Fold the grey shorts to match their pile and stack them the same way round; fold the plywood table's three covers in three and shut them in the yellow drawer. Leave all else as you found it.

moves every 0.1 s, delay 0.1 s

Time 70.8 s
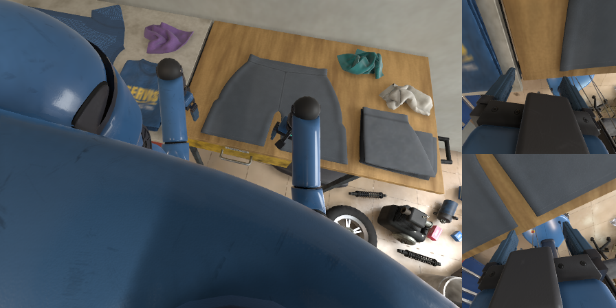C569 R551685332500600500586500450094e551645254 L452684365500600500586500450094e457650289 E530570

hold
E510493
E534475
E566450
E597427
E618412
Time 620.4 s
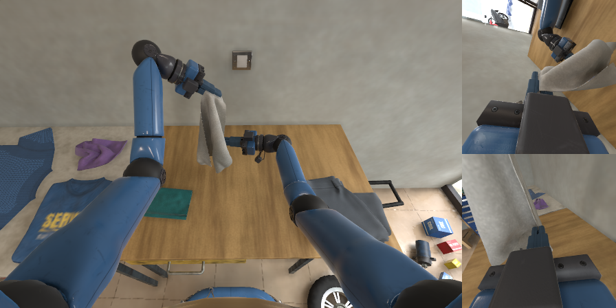C551 R490660395403514519519500598002e550632307 L489604394578562509440579485006e444613323 E500552

hold
hold
hold
hold
R501499500501500499500
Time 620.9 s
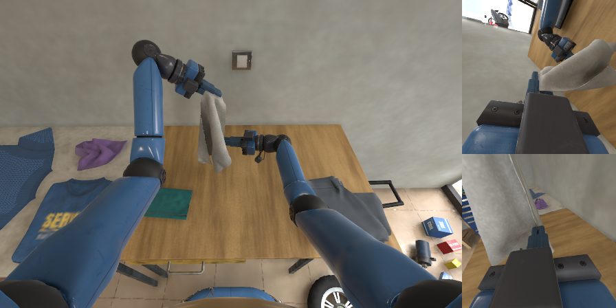C551 R490660395403514519519500598002e550632307 L489604394578562509440579485006e444613323 E500552

R502498500 L500500500
R504497500500501498500 L500501500
R505495501501502497500 L500502501501499500500
R506494501502502496500 L499502501501498500500
R508493501502502495500 L498502501500498500500
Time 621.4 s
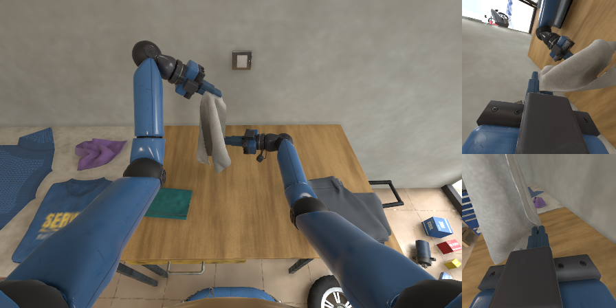C551 R492658396404517521521498598002e551634304 L489605394578561511440579485006e443614322 E500552

R509492502501503494500 L498503502500498501500
R510491503502503493500 L499504503500498501500
R512491503502503493500 L499505503500497501500
R513490502502503492500 L498505503500497501500
R513488503503504491500 L498505503501497501500
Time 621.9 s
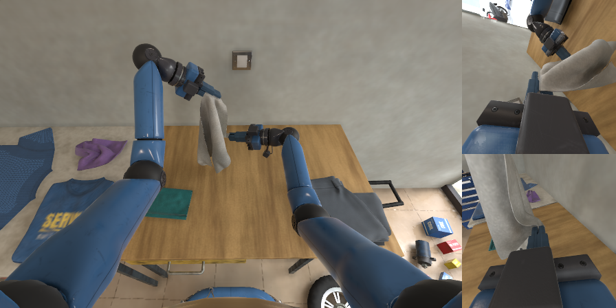C551 R497655397408527526525493596002e552636301 L488607396577562514440578482006e444615321 E500552

R514488503503504491500 L497505503501497501500
R515488503503504491500 L497506504500497500500
R515487503503504490500 L497506505500496500500
R515487504503504489500 L498506504500496501500
R516486504503504489500 L498506504500496501500
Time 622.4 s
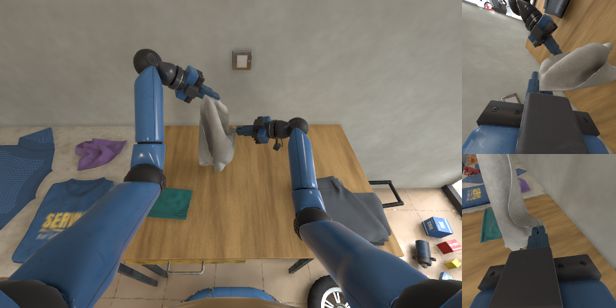C551 R505648399416542535530482594002e553638300 L487610398575563519441578479006e443617320 E500552

R517486504503505489500 L497507504501496501500
R517486504503505489500 L497507504501496501500
R516486504504505489500 L497506504500496501500
R516486504504504489500 L498506505500497501500
R516486504503504489500 L498506505500497501500
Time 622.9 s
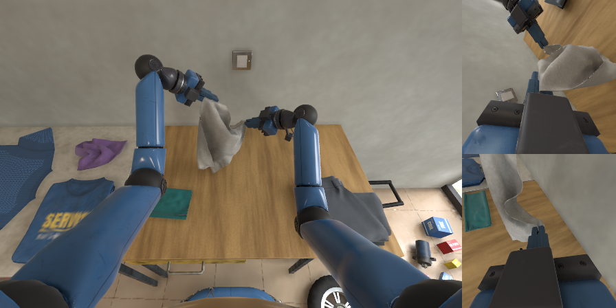C551 R515640401430556545534470589002e554637300 L485614401573564525441577475006e443619318 E500552

R517486504503505489500 L497506504500496501500
R516486504503505490500 L497507504501496501500
R515487503503504490500 L498506504501496501500
R515488503503504490500 L498505503500497501500
R514487503503504490500 L498505503500497501500
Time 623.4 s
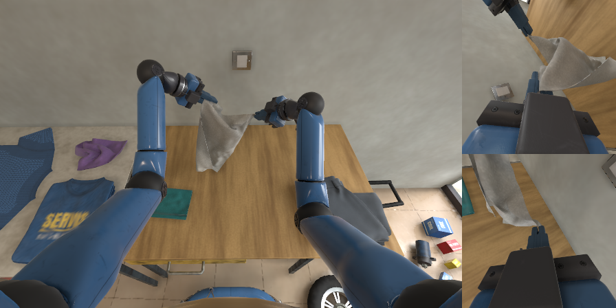C551 R525632404449566555533456584002e554635303 L484618404569565531441576471006e444621317 E500552

R513488503502504491500 L498505504500497501500
R513489503502504492500 L498505504500497501500
R512491503503503492500 L498505503500497501500
R511491503503503493500 L498504502500497501500
R509491502502503494500 L498503502
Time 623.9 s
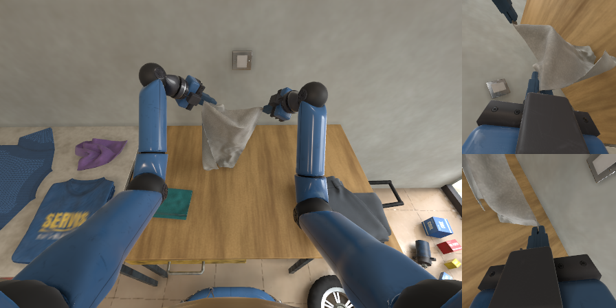C551 R532627405463570560531448580002e553633305 L483621406567566534442575468006e444622316 E500552

R508493501501503494500 L499503502501498500500
R506494501501502495500 L499502502
R505495501502501496500 L499502501500499500500
R504497501501501497500
R502498500
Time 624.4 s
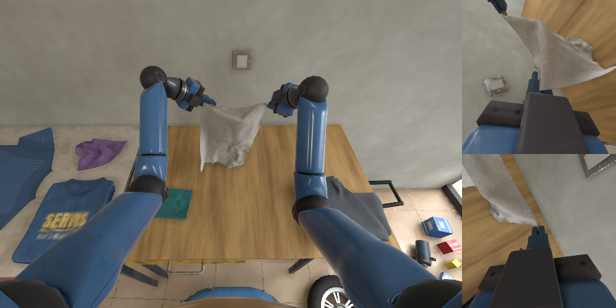C551 R536623406473572564529443577002e552632307 L482623407565566537443575467006e444623315 E500552

R501499500 L500500500
hold
hold
hold
hold
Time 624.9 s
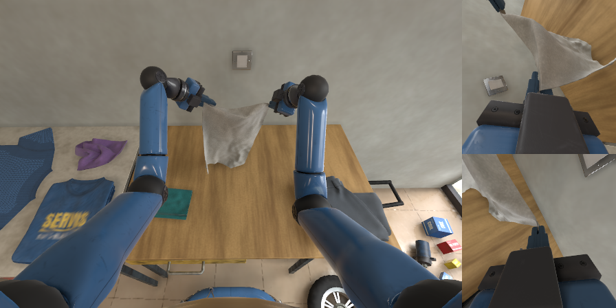C551 R536623407474572564529443577002e552631307 L482623407565566537443575466006e444623315 E500552

hold
hold
hold
hold
hold
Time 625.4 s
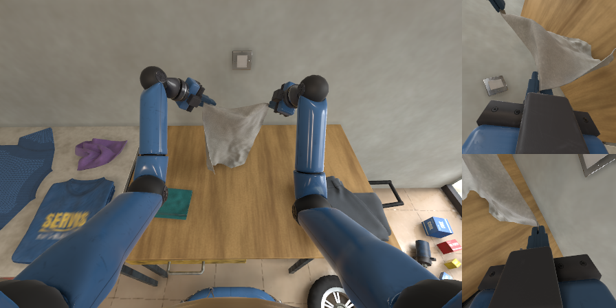C551 R536623407474572564529443577002e552631307 L482623407565566537443575466006e444623315 E500552

hold
hold
hold
hold
hold
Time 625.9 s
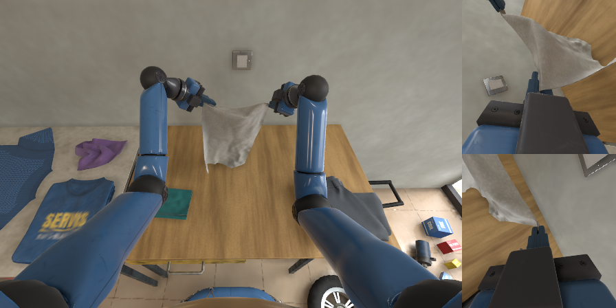C551 R536623407474572564529443577002e552631307 L482623407565566537443575467006e444623315 E500552

hold
hold
hold
hold
hold
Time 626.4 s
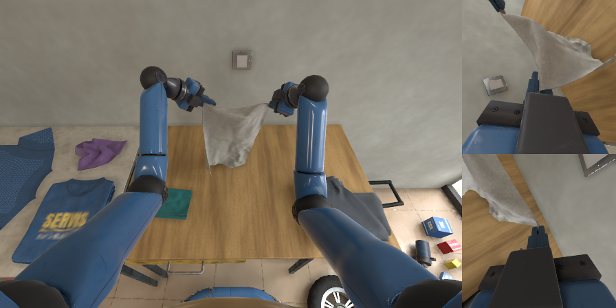C551 R536623407474572564529443577002e552631307 L482623407565566537443575467006e444623315 E500552

hold
hold
hold
hold
hold
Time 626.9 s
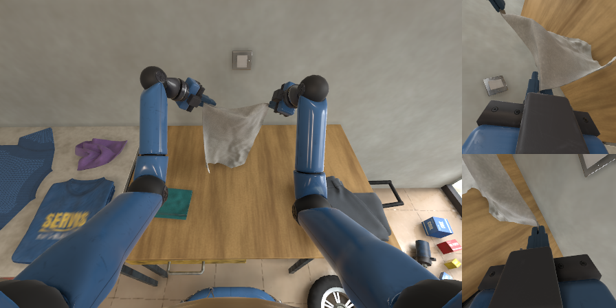C551 R536623407474572564529443577002e552631307 L482623407565566537443575466006e444623315 E500552

R498499501 L497499501
R494498502 L494498502
R490498504 L489498504
R486497506 L485498506
R482496508 L481497508
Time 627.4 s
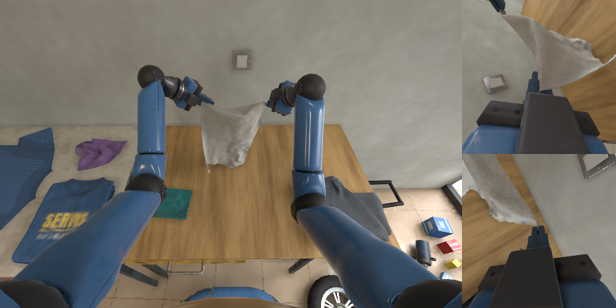C551 R534623408474572564529443577002e551631308 L479622408565566537443575467006e442621316 E500552

R480497509 L479497509
R480496510 L477496510500499501500
R479496510501500500500 L477496510
R479496510 L478496509
R480496509 L479497509
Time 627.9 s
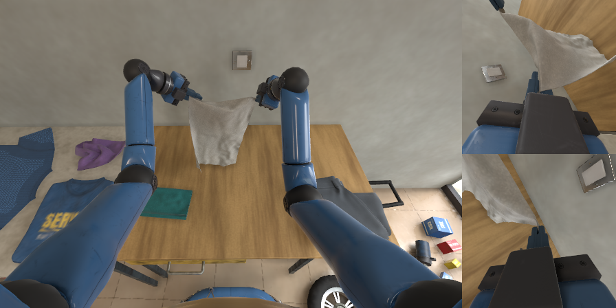C551 R523621413474572564529442576002e545627312 L468621413564567537442574466006e437616320 E500552

R483496508 L481497508
R486496507 L484497507
R489498505 L489497505
R494499503 L494499503
R501502500 L500502501
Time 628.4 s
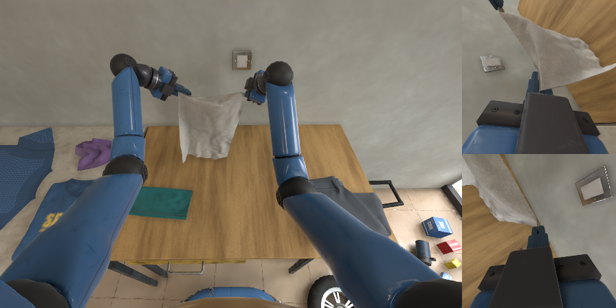C551 R514619417474572564529442576002e541623315 L458619418565567537442574466006e432611323 E500552

R507505498 L506505498
R512511496 L512511495
R516516494 L516516494
R518520493 L519520493
R520521493 L520520493
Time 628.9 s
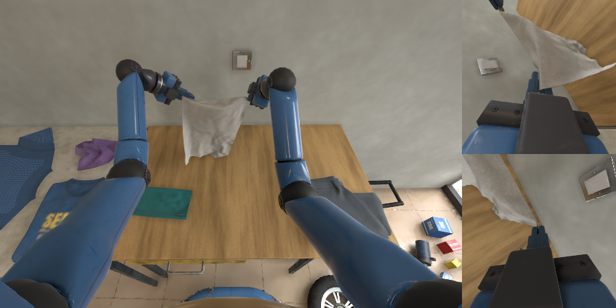C551 R518624416474572564529442576002e543626312 L462624416564567537442574466006e434614321 E500552

R519521492 L519521492
R517521492 L517521492
R515521492 L515521492
R513521490 L513520491
R512520488 L512521488
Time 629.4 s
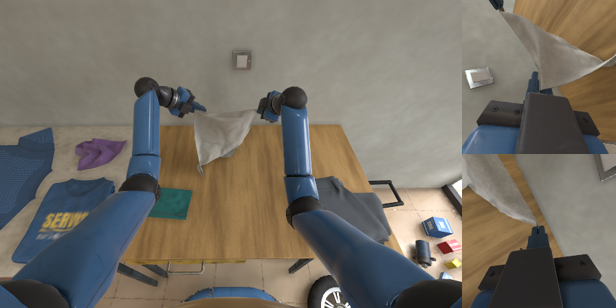C551 R529637412474572564529442576002e549635303 L473638412564567537442574466006e440624314 E500552

R511521486 L511522486
R510522485 L510521485
R508522484 L509521483
R507521483 L508521483
R507521483 L507521483
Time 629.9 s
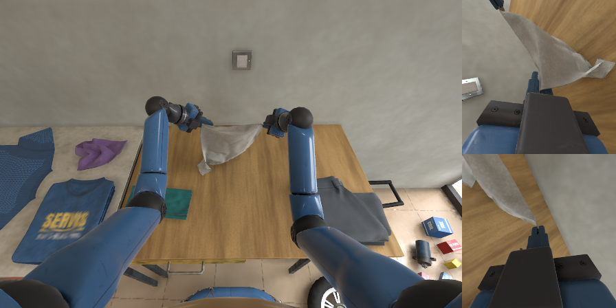C551 R534649405474572564529442576002e551641295 L478649405564567537442574466006e442632306 E500552

R506521483 L506521483
R505521483 L505521483
R503521482 L504520482500499500500
R502520480 L503520480500498500500
R501520479 L502520479500497499500
